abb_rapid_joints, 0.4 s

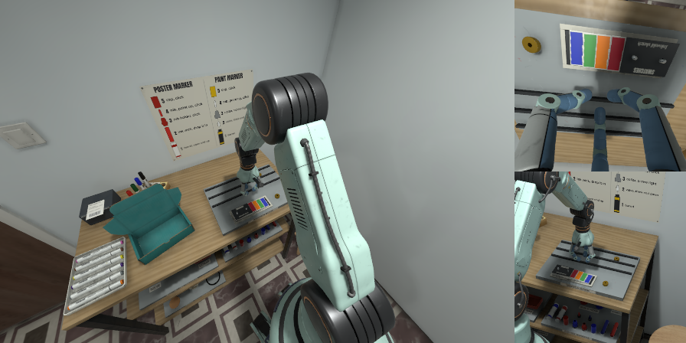R joints 16 30 104 3 39 -75, 460 -132 86, 0 0 -100, 55 84 0, 26, tips 0 -23 145, 18 10 144, -17 10 144. Torso joints 279. Base. Camera 36 159 713, 55 -45 -70, -63 -78 0
MoveAbsJ [15.6,29.6,103.9,3.4,39.2,-74.9], vmax, fine, tool0;
g_MoveTo 26.0;
Set_thumb [0.0,-22.6,145.0];
Set_index [17.6,10.3,144.3];
Set_middle [-17.5,9.6,144.4];
Set_torso [279.2];
Set_base [0.0,0.0,0.0];

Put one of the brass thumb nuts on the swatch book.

MoveAbsJ [22.6,39.1,86.5,3.6,47.2,-117.0], vmax, fine, tool0;
g_MoveTo 36.8;
Set_thumb [0.0,-27.0,146.7];
Set_index [22.7,12.9,146.1];
Set_middle [-23.0,12.7,146.5];
